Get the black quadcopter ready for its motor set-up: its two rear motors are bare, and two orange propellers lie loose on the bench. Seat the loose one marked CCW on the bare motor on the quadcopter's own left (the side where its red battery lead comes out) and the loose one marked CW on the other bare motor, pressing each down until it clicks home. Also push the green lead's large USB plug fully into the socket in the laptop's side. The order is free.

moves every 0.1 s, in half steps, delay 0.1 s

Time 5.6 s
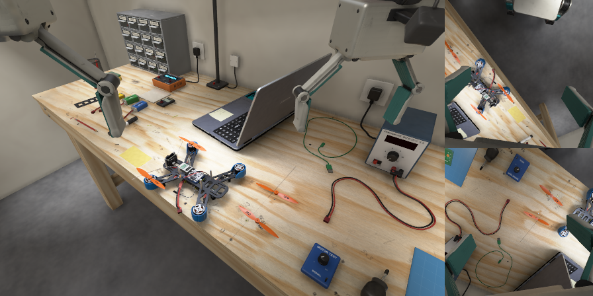C539 R548556329500600500400500493144e573495248 L446542306500600500400500492144e367496282

hold
R500506500 L500506500
R500520502e502520504 L500518502e500510498
R500538502498500500500e503538506 L500538504498500500500e498524498
R500556504e505556509 L500556504e498538502
R500568504498500500500e509564509 L499568506498500500500e495548512
R500568502e509564509 L500566504e493552515
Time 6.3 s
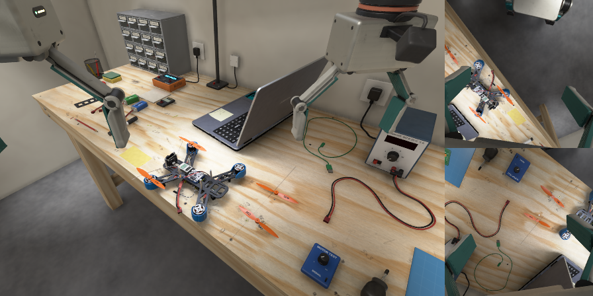C539 R548564329500600499400500493144e574504249 L446549307500600499400500492144e367502282

R500562500498500500500e509562509 L500558502e494552518
R502554502e509560509 L500554502498500500500e494550518
R500550502e509560509 L500550502e494548518
R500550502e513566507 L500550500e494548520
R500550500e521580510 L500550498e494548522
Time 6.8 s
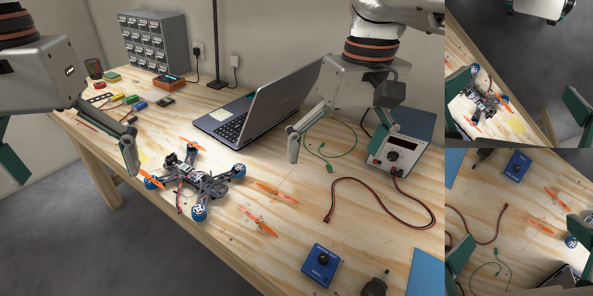C539 R548577329500600499400500493144e577518251 L446562307500600498400500492144e366513287

R500544498500500500500e523582508 L500542496502500500500e494544520
R502536500e515566507 L501528494e497534514
L501508492504500500500e498514502
R500506500
hold
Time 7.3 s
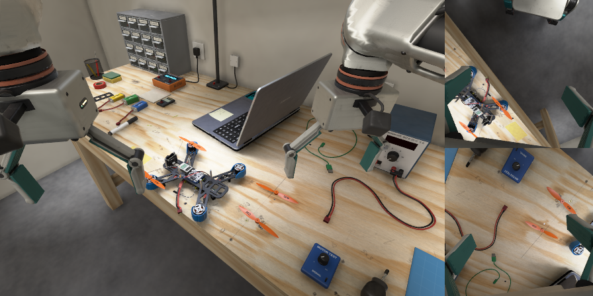C539 R548585330500600499400500493144e580530252 L446569307500600500400500492144e365519289

hold
hold
hold
hold
R502500498
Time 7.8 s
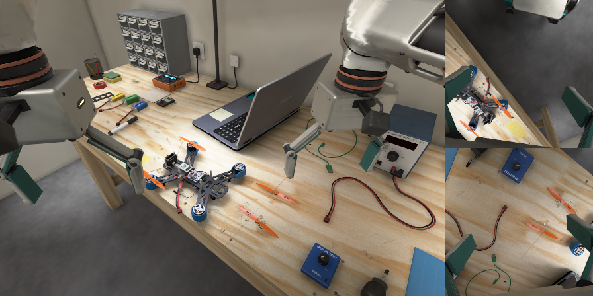C539 R548585329500600499400500493144e580529253 L446569306500600500400500492144e365519289

R504502498
R508502497502502500500
R513498495
R517496492504502502500
R523498492e510506481
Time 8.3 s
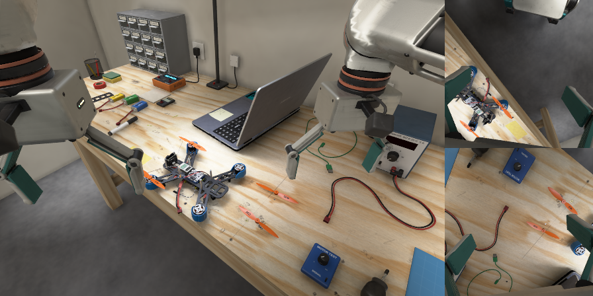C539 R550584329500600500400500493144e581531251 L446569306500600500400500492144e365519289

R527500490504502502500e512510475
R529498489504502502500e513510473
R532500485506504505500e517518469
R534502483506502505500e519522468
R534504483506502505500e521528468
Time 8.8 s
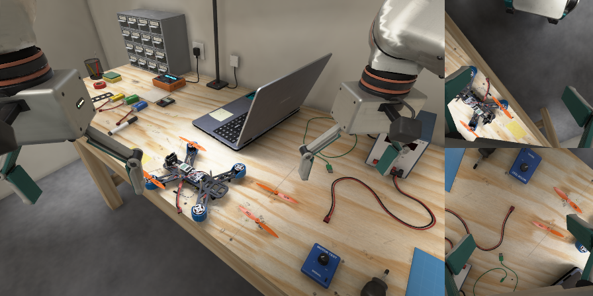C539 R556584326497600503400497495144e584534244 L446569306500600500400500492144e365519289

R534504483505502507500e521530468
R534508483505502507500e521534468
R534510483505500507500e521538468
R532514483505498507500e521542470
R528516485507498509500e523546472
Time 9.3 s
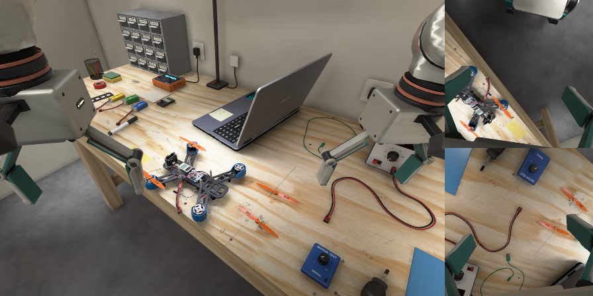C539 R563585322492599508400492496144e589542237 L446569306500600500400500492144e365519289

R523518488507496509500
R517522490507494509500
R513524495507492509500
R506526499507492509500
R500526502507490509500e514556497
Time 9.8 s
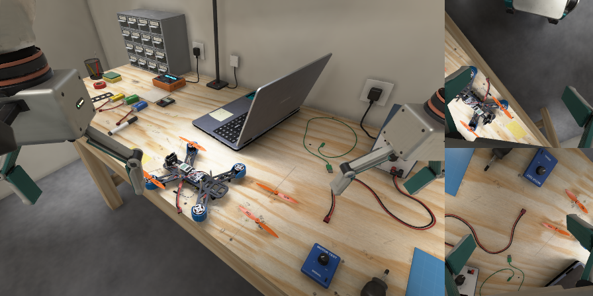C539 R568590320484598514401485491144e594555233 L446569306500600500400500492144e365519289

R493524505507488509500e514558505
R487524511507484507500e513560513
R480522518509482507500e510556519
R474520520510480505500e508554527
R468516523510480505500e507556531
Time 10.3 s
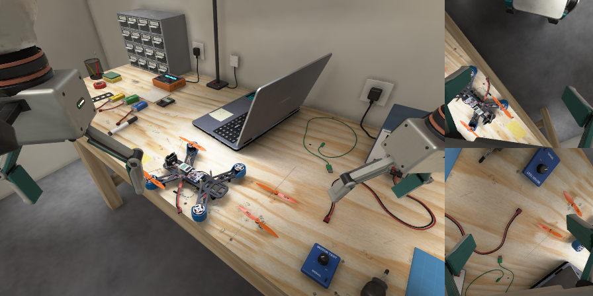C539 R565595322477596518404480480144e597567235 L446569306500600500400500492144e365519289

R463512527510478503500e504550539
R459508530510476501500e500540544
R455504530510476499500e500530546
R455502532510476497500e496526548
R455496532511476495500e495522550
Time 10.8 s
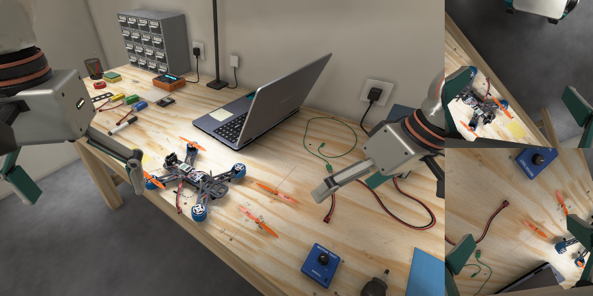C539 R557597328472594521410481462144e597576245 L446569306500600500400500492144e365519289

R455492528511476493500e493516554
R453488528511476491500e491506551
R455486528509476489500e490494547 Le500502500
R457484526509478487500e490488543
R460478524509478485500e490482541
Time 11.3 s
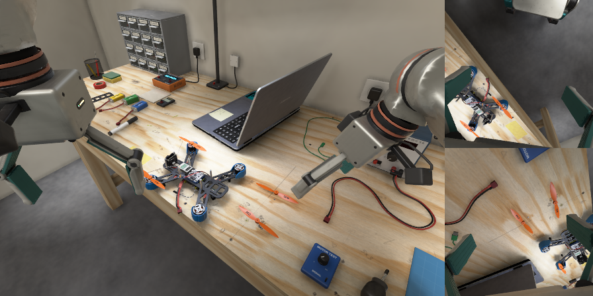C539 R547596334474594522417490445144e595577255 L446569306500600500400500492144e365519289

R460470522511478485500e488478539
R466474519509480485500e486476539
R470476517509482485500e487478535
R472476517510484483500e487474531
R474474516509486485500e487472527
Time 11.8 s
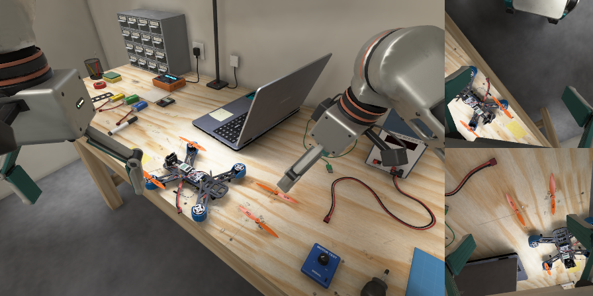C539 R540590339481595526426504433144e592572264 L446569306500600500400500492144e365518288

R479474512509488485500e488470523
R483476510507488485500e488472521
R485478511507490485500e488470519
R485476509507490487500e491472513
R487478505507492489500e491476511
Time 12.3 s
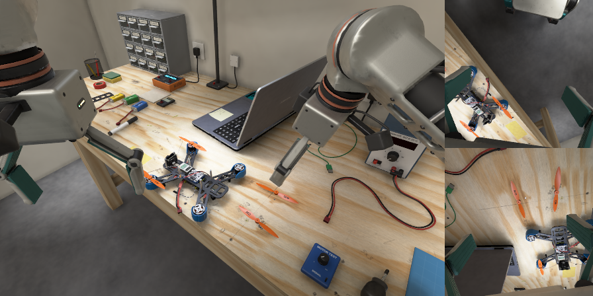C539 R535585342490595530434516427144e589566268 L446569306500600500400500492144e365518288

R491480505505492488500e493478511
R493484505505494490500e493482509
R496486504503496492500e493484507
R496488502503498494500e494488503
R498492502503498494500e494488501
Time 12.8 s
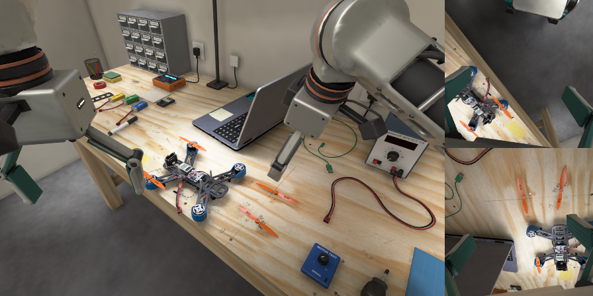C539 R533581343496594533439524424144e588562270 L446569306500600500400500492144e365518288

hold
hold
hold
hold
R498514504494500499460 L505506514500502498464
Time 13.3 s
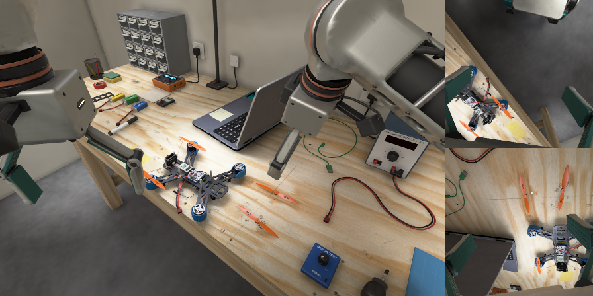C539 R533580343498594534440526424144e587561270 L446569306500600500400500492144e365518288

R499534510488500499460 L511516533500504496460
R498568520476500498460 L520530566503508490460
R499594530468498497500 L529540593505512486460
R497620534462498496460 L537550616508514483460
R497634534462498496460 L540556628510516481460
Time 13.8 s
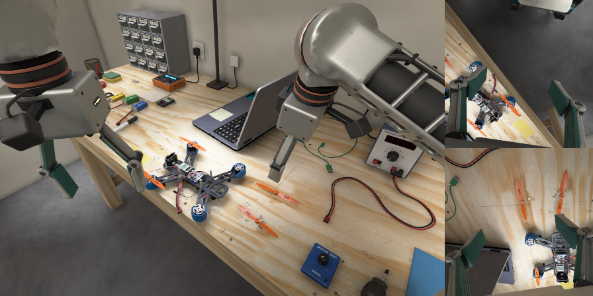C539 R533592346499598520441515421104e584563277 L450574318506600502400506498104e367525294

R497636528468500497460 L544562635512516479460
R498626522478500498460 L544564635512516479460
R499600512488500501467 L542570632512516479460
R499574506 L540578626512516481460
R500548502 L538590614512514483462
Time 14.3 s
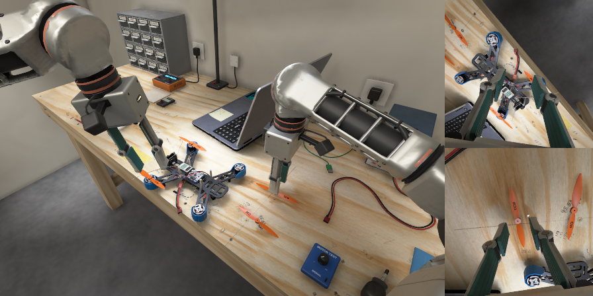C539 R532619352500600500441500419030e581570285 L459588346521598506403520511025e373541303

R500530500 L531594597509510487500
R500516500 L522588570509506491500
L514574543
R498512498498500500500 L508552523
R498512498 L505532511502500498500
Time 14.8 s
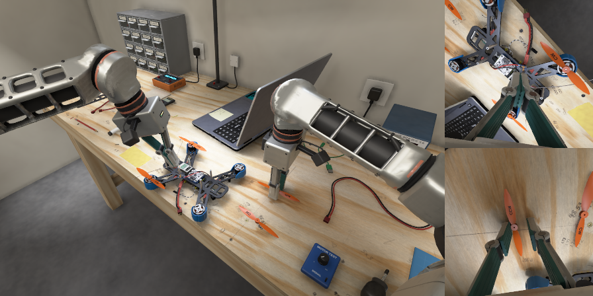C539 R533623352500600501441501419029e581572284 L464606363529595510405527518000e378554307

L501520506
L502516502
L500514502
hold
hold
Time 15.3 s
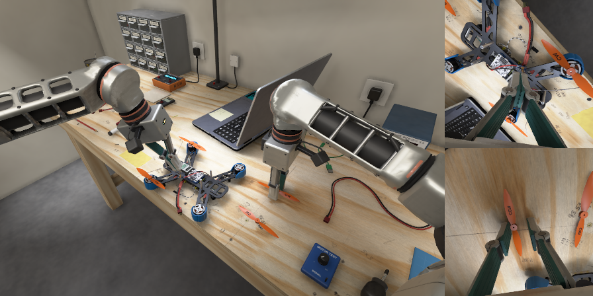C539 R532623352500600501441501419030e581572284 L464608364530595511406528518000e377555308

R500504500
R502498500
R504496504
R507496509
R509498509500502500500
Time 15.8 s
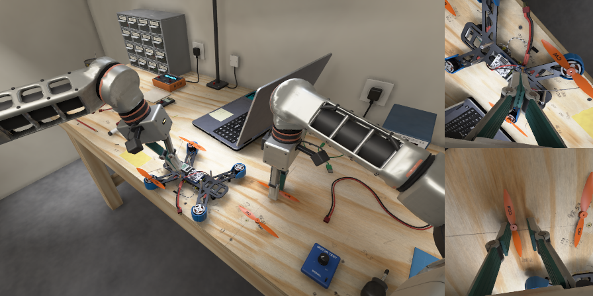C539 R533623352500600500441500419029e581572285 L464608364530595511406528518000e377555308

R507502509500502500500
R505508507
R504512504
R502510502
R500506502
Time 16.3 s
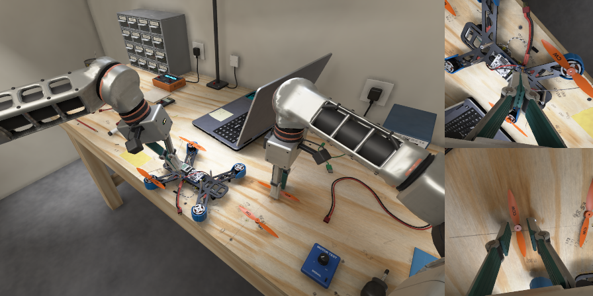C539 R534623353500600500441500420029e581572285 L464608364530595511406528518000e377555308

hold
hold
hold
R500504502500500500470
hold
hold
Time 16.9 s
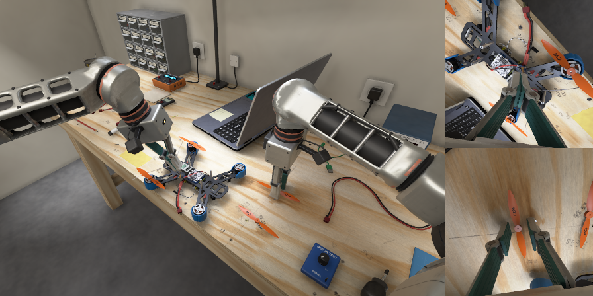C539 R534624353500600500441500420018e581572285 L464608364530595511406528518000e377555308

hold
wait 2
R502494502 L500516502
R502478502 L500520502
R496456500
R488434499
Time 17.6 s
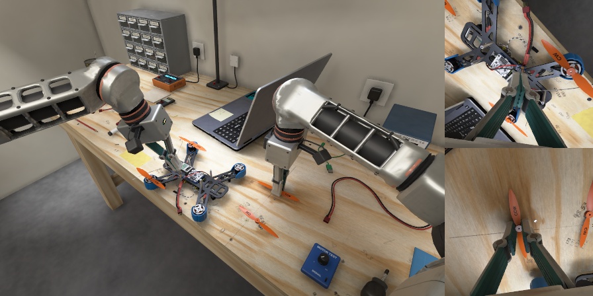C539 R534621353500600500440500420010e581571285 L464608364530595511406528518000e377555308

R465426493498504500500
R433430484498506500500
R398446472498508500500
R373464464500510500500
R361480461500512500500
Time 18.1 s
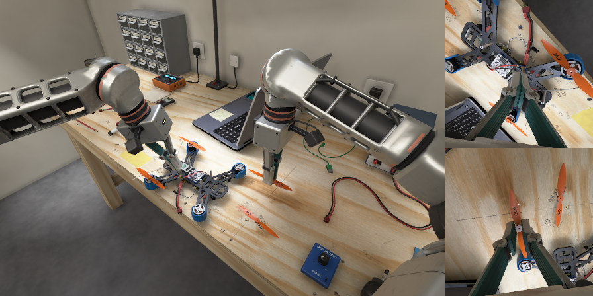C539 R521607349500600500438500422010e575561290 L464608364530595511406528518000e377555308

R355494460500514502500
R359502461498512502500
R367506463498512502500
R388506469500510502500 L502522502
R416506478
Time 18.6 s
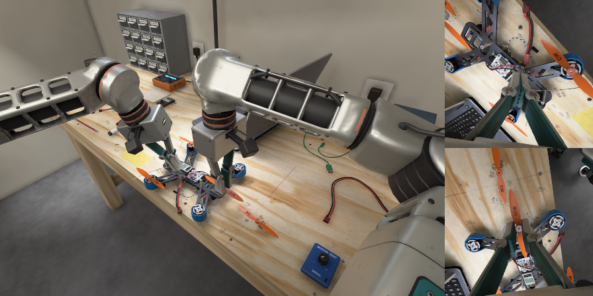C539 R491606341501600500430501428010e561553300 L464608364530595511406528518000e377555308

R449504487500504502500
R474504496
hold
R500502502500500502500
hold
